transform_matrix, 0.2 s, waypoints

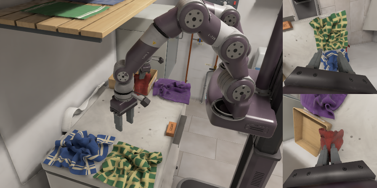R 524 -133 181, 24 -32 -92, -55 73 -40, 12. L 425 337 229, 0 0 -100, 34 94 0, 50. Base. Camera 142 968 812, 27 -79 -54, -94 -34 2
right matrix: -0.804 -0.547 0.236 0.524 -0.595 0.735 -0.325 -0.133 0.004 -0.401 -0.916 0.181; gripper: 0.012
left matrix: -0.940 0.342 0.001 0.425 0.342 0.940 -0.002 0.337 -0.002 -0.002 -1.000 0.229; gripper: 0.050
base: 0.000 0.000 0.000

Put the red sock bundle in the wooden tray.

right matrix: -0.733 -0.623 0.273 0.535 -0.680 0.670 -0.298 -0.146 0.003 -0.404 -0.915 0.184; gripper: 0.007
